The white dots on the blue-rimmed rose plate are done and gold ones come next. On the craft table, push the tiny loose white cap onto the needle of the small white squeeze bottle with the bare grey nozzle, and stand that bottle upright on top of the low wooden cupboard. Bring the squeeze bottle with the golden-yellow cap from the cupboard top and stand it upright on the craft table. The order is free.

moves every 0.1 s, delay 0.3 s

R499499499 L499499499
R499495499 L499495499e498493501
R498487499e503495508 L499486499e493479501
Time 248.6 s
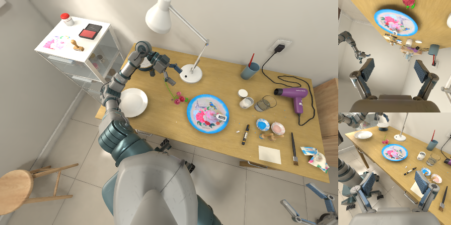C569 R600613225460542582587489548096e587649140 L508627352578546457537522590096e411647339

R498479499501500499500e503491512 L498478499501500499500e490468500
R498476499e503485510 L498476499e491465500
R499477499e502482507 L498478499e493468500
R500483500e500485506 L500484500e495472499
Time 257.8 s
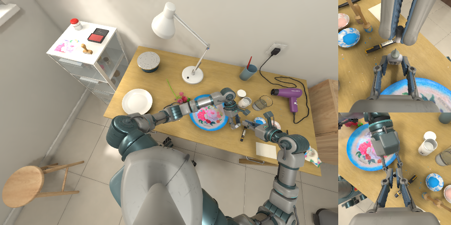C569 R603657297477576560593500536007e608652195 L601680303543567440419500442036e502664316

hold
hold
R500500500
R500502501
R500503502
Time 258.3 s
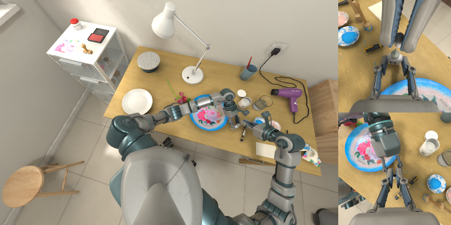C569 R602659299477576560593500536007e608653195 L601681303543567440419500441036e502664316

R500503501
R499504500
R499504500
R499504500
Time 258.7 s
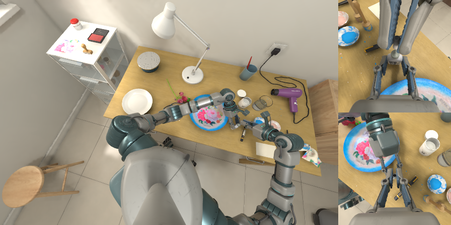C569 R603660299477576560593500536007e608654196 L601681303543567440419500441036e502664316

R499505500
R499507500
R499499500 L499499500500500500500
hold
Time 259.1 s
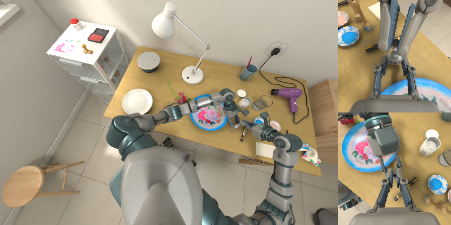C569 R603662299477576561593500536007e607654195 L601681303544567440419501441036e502665316

hold
hold
hold
hold
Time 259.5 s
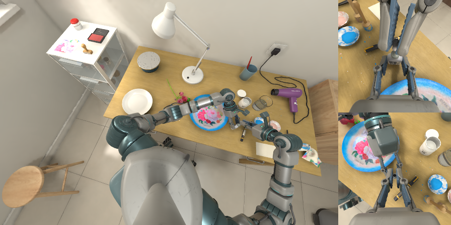C569 R603662299477576560593500536007e607654195 L601681303544567440419500441036e502665316

hold
R498497500
R498495500
hold
R498497501
R497500501
R498503500
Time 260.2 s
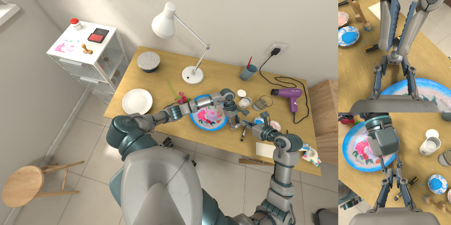C569 R603661299477576560593500536007e608654195 L601681303544567440419501441036e502665316

R499504499
R499504499
R499507500
R499499500500500500500
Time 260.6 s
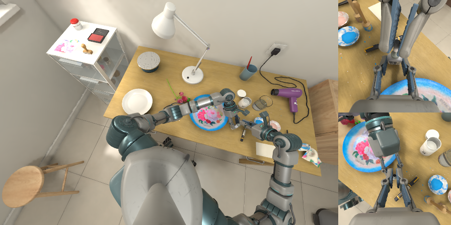C569 R602662299477576560593500536007e607654195 L601681303544567440419500441036e502665316

R499499500499500500500
hold
hold
R499499500
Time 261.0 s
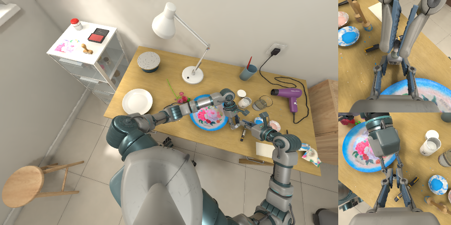C569 R603662299477576561593500536007e608654195 L602681303544567440419501441036e502665316

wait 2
R499498500499500500500
R499497500
R499496500
hold
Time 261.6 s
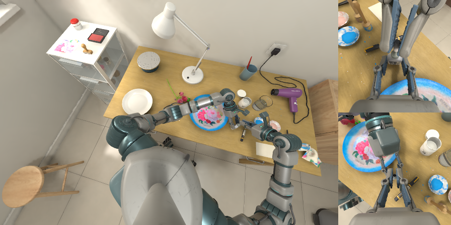C569 R602662299477576561593500536007e607654195 L601681303544567440419501441036e502665316

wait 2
R500499500
R500500500
R499501500
R499502500
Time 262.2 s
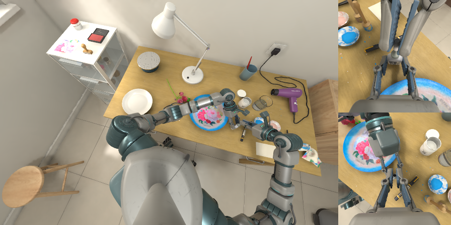C569 R602661299476576560593501536007e608654196 L601681303544567440419501441036e502665316

R499503500
R499503500
R499504500
R499504500
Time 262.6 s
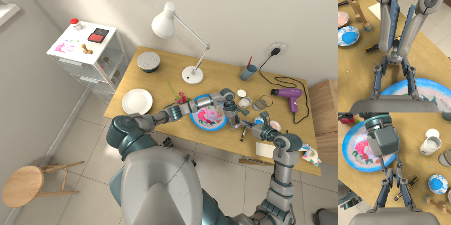C569 R603662299476576560593501536007e607654195 L601681303544567440419501441036e502665316

R499504500
R499504500
R499506500
R499508500
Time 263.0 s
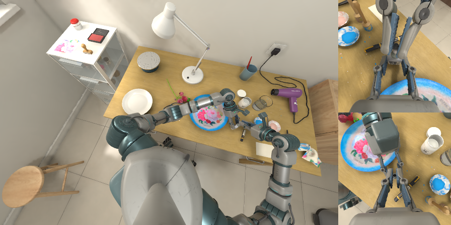C569 R603664299476576560593501536007e607655195 L601681303544567440419500441036e502665316

R499499500500500500500
R499498500499500500500
R499498501
hold
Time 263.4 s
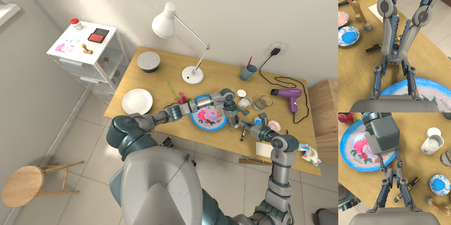C569 R603665299476576561593500536007e607655194 L602681303544567440419501441036e502665316

hold
hold
R499499500500500500516
hold
hold
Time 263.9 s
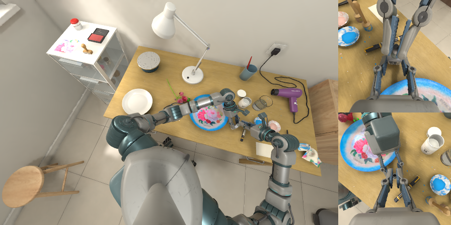C569 R603665299476576560593501536007e607655194 L601681303544567440419501442036e502665316

R499498500
R499496499
R501489495
R503479490 L499497500
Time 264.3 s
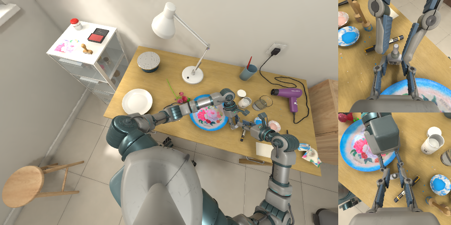C569 R603665299476576560593501536024e607655194 L601681303544567440419501441036e502665316

R506468485 L499488500
R509460482 L499475500
R515454484499501499500 L499462501
R520452487499502499500 L499454503
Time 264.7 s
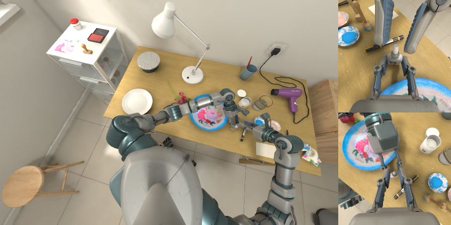C569 R604660297476576560593501536024e608653193 L601681303543567440419500441036e502664316

R523452492498503500500 L501450511499497500500
R526453494498503499500 L503450518499495500500
R524457496498503499500 L503457525500494500500
R521463497499503499500 L504466528500493500500e509478510
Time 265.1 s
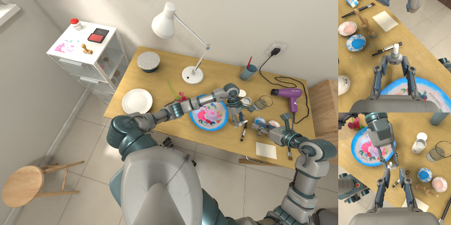C569 R610642290478577560594500535024e613643192 L601667304544568441419501441036e504660319

R516472499499502499500 L503476523500494499500e507484506
R510481499 L502483515500495499500
R504490499500501499500 L500491508
hold
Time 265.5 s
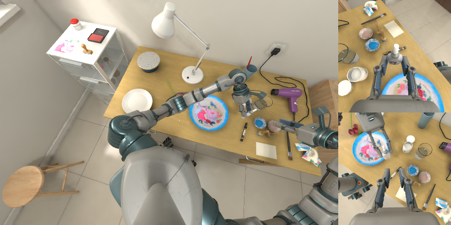C569 R621624288481578559595500531024e617632197 L603648313548568444425500434036e508649325

R499498500
hold
R498498500
B500498501
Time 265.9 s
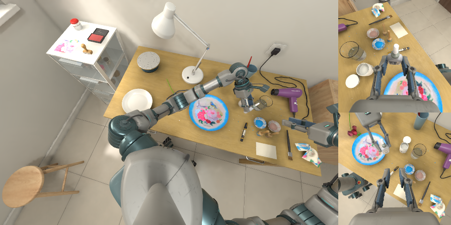C569 R624619288482579559596499529024e618629198 L604644318551567447428500431036e509647326

B501493503
L499498499 B501489505
B501484506
B501480508
B501476510
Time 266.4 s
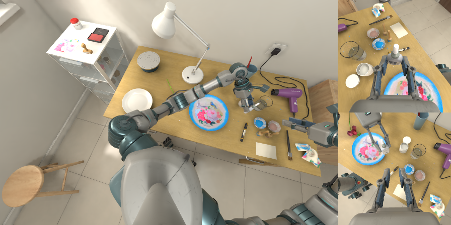C569 R625619287483579559596499529024e619629198 L604644317551567447428501431036e510647325

B502472512
B502468514
B503464516
B503461517
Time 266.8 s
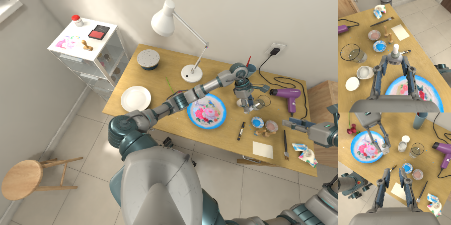C569 R625619287483579559596499529024e619629197 L605644317551567447428501431036e510647325

B503457518
B503453520
B504449521
B504447523
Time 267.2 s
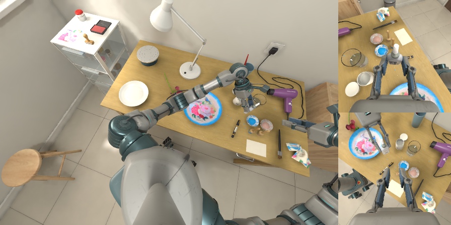C569 R625619287483579559596499529024e619629197 L605644317551567447428501431036e510647325

B504444524
B505441525
B505438526
B505436527
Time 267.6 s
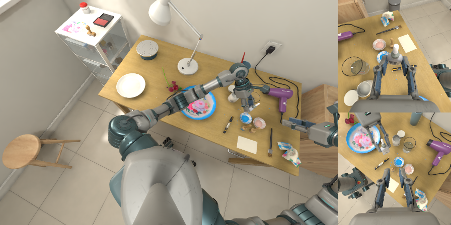C569 R625619287483579559596499529024e619629197 L605644317551567447428501431036e510647325

B505434528
B506432529
B506430530
B506429531
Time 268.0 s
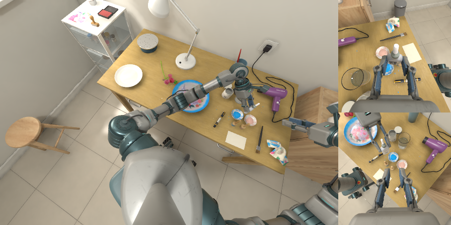C569 R625619287483579559596499529024e618629198 L604644317551567447428501431036e509647325

B506427531
B506426531
B507426531
B507426532
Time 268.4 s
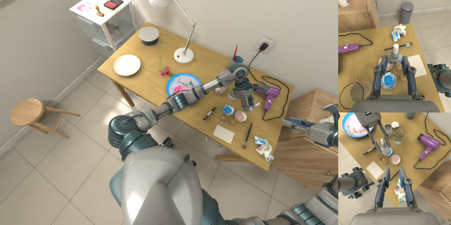C569 R625619287483579559596499529024e618629198 L604644317551567447428501431036e509647325

B507425532
B506425532
B506425532
B506426532
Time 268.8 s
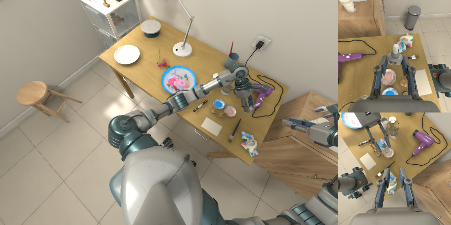C569 R625619287483579559596499529024e618629198 L604644317551567447428501431036e509647325

B506426531
B506427531
B506428531
B506430530
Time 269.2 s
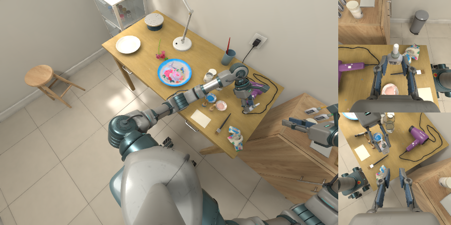C569 R625619287482579559596499529024e618629198 L604644317551567447428501431036e509647326

B506432529
B506435528
B505436527
B505439526
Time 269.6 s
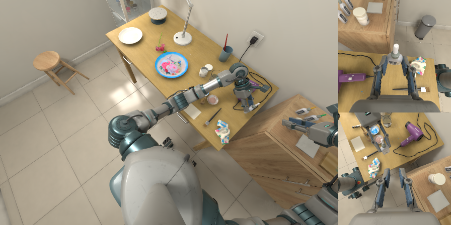C569 R624619288482579559596499529024e618629198 L604644317551567447428501431036e509647326

R497498500500500500500 B505441525
B504444524
B504447522
B504450521
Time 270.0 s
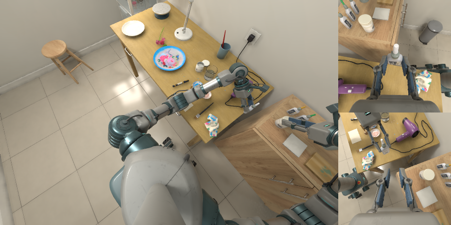C569 R624619288482579559596499529024e618629199 L604644318551567447428500431036e508647326

B504454520
B503458518
L497498501500500500500 B503461516
B502465515
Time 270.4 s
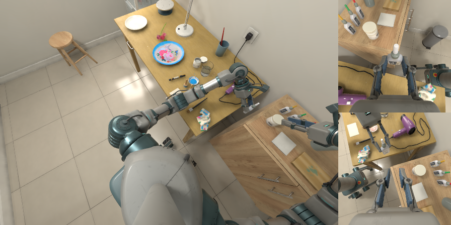C569 R624619288482579559596500529024e617629199 L604644318551567447428501431036e508647326

L498498500 B502469514
B502473512
B502476510
R498498501 B501481508
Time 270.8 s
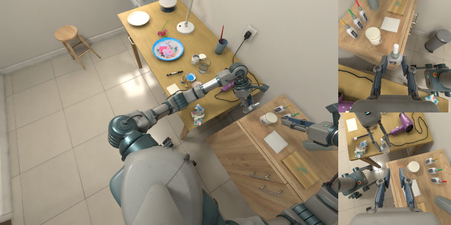C569 R624619288482579559596500529024e617629199 L603644318551568447428500431036e508647327

B501485506
B500490504
B500494503
hold
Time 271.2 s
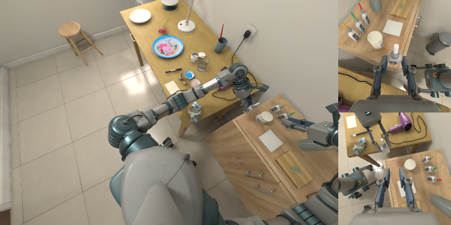C569 R624620288482579559596500529024e617629199 L603645318551568447428500431036e508647327

hold
hold
hold
hold
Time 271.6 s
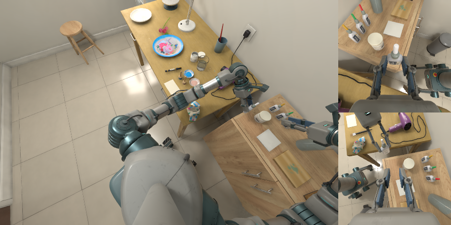C569 R624619288482579559596500529024e617629200 L603644318551568447428500431036e508647327

R497502503496501499497 L504504494
R493506509491502498490 L509510488500499500500
R490510516486503496500e502482522 L514518482500498500500
R488513521483503495493e502473526 L517523478500498499500
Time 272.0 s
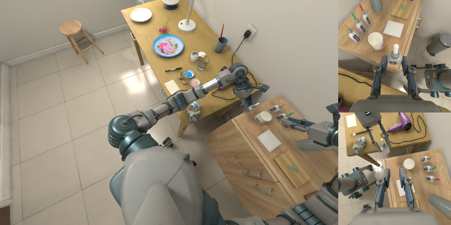C569 R624619288482579559596500529024e618629199 L604644318551567447428500431036e509647326

R487516523480504495500e499471532 L515527480500498499500
R486519523480504494494e496472536 L511530485500498500500
R488523520482504494500e495476530 L505528492
R490526515487503496500e495484523 L500524497
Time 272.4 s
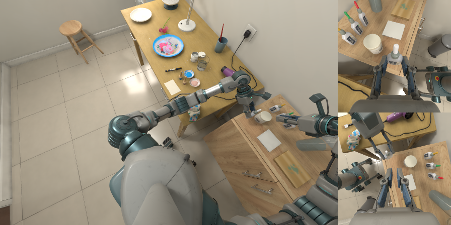C569 R621624294488590543597501526006e618621207 L610652311552567448429500430036e511650321

R494526508493502498500e497494511 L498517500
R497524502498500499500e500502500 L498511500
R499522499 L498504499
R499518499500500500500
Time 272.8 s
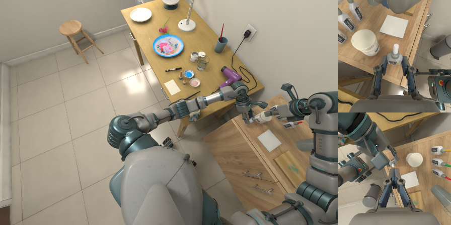C569 R616635303496598518598500521000e617611219 L614665306553567448430500429036e510654316

R499509500
hold
hold
hold
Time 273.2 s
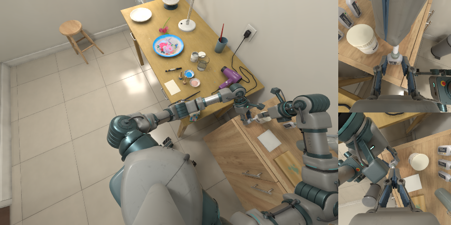C569 R616645304497599515598500520000e617613219 L614668306553567449430500428036e510656316

hold
R498499500
hold
hold
R498498500
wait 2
R498500499
R496504498
R496509498
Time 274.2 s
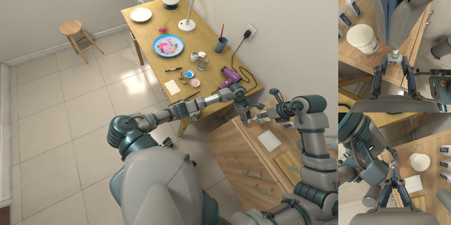C569 R616646304497599515598500520000e617614219 L614668306553567449430500428036e510656316

R497511499
R498510500
R499508500
R499511500
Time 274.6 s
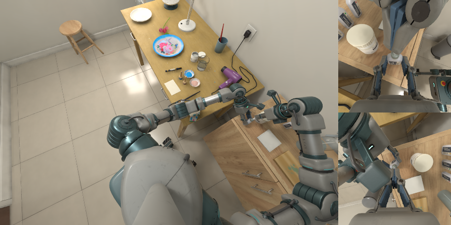C569 R615649303497599515598500520000e617615218 L614668306553567449430500428036e510656316

R499514500
R499516500
R500517500
R500517500
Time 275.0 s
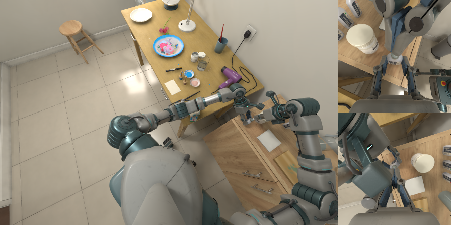C569 R615650304497599516598500520000e618616218 L614668307553567449430501428036e511656316

R500518500
hold
R500518500
hold
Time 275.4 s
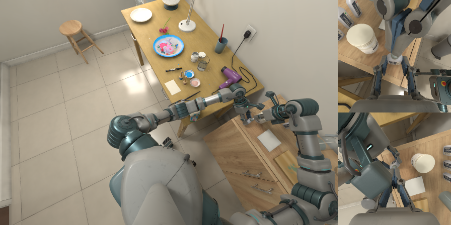C569 R616651304497599517598499520000e618617218 L615668307554567449430501428036e511656317

R500518500
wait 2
R500508500
R500497500
R502480502501503500500
R506465504504507498510 L499499500500500500520
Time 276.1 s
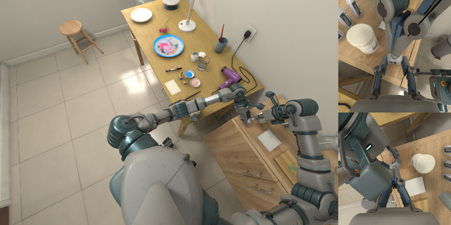C569 R616651304497599517598499520000e619617218 L615668307553567449430501428036e511655317

R514468507507514496508 L498499499501500500500
R522483511510521495509 L498499499
R526493513512524494500
R526497513512524493508 L498497501
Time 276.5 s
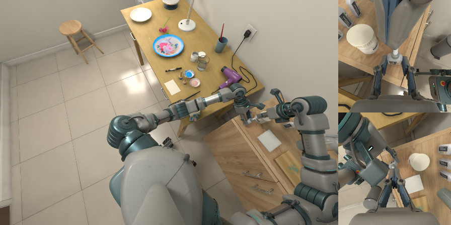C569 R616644304499598518599498516001e617613218 L614668306553567448430500428037e510655316

R525498512512524493500 L493492505
R526499512512524493504 L487485510
R526499512513524493500 L482478515
R525499513513524493504 L477474519
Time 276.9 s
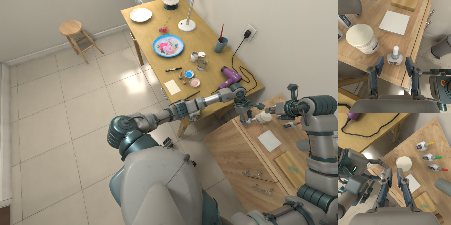C569 R627640309515594531598491481014e617612217 L614668306553568449430501429056e510655316

R525499513512524493500 L471473522
R525499512512524493504 L465475523
R526499512512524493500 L459480523
R525498512512524493503 L456485522e477507514
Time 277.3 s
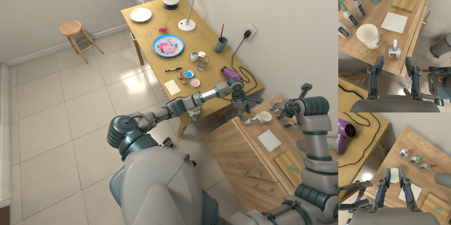C569 R639640315536585537583489445023e617614218 L607660313553568449430501428056e506655321

R523499510512522493500 L457489520e478508511
R520502508510519494500 L462490517
R513507505506513496500 L471493512
R506510503503507497500 L480494508e487498510
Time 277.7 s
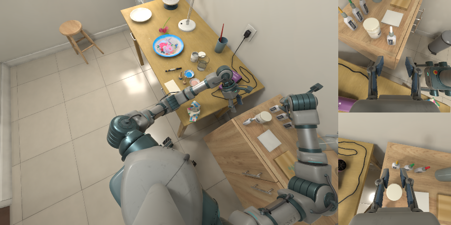C569 R651640320557575534557494418030e615616224 L590651323554568449431501428056e496658329

R501507501 L489497503e492497508
R499501500 L496498501
R499499499501500500500
hold
